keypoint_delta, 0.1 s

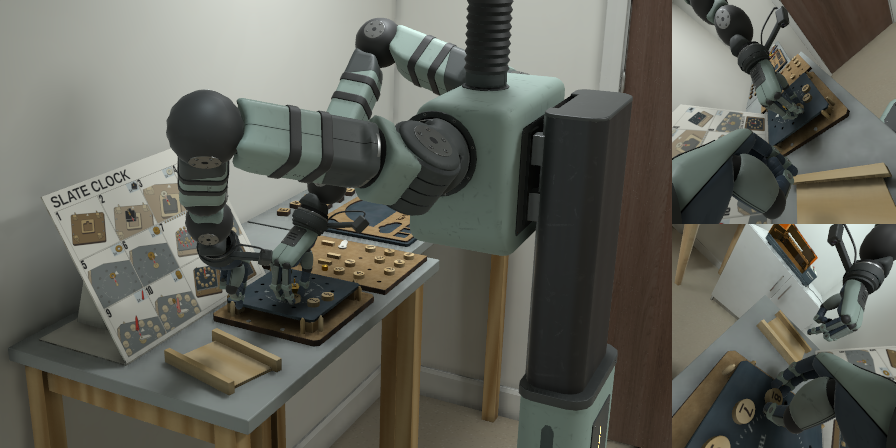R -72 679 1526, 1 100 0, -70 1 -72, 16, tips 13 24 104, 20 52 106, 5 53 106, -8 35 49. L -159 646 1414, 0 100 0, -15 0 -99, 0, tips 18 -37 67, 15 -40 104, 5 -36 62, -8 -34 55. Base. Camera 741, 0 34 94, 100 0 0

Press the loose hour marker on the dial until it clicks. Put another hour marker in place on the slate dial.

R500503499489499490510499511t500507499i499497499m500497499r500500500 L500500500t500500500i500500500m500500500r500500500 B500500500
